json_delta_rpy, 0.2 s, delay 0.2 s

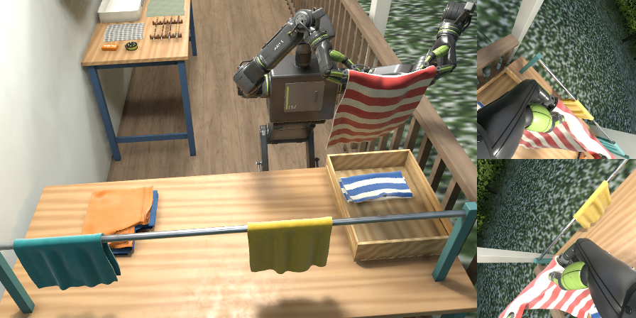R 514 58 1460, 35 89 -29, 69 -45 -57, 0, tips 15 40 125, 22 51 126, 2 46 125, -12 46 121, -28 49 109. L 516 260 1456, 34 -89 -29, -68 -45 58, 0, tips 15 -38 125, 22 -48 125, 3 -47 125, -12 -47 122, -28 -49 109. Base. Camera 1601 -330 2119, -75 2 -66, 6 100 -3

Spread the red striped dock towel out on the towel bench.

{"right": {"position": {"x": 0.6, "y": 0.1, "z": -0.2}}, "left": {"position": {"x": 0.4, "y": 0.4, "z": -0.4}}}
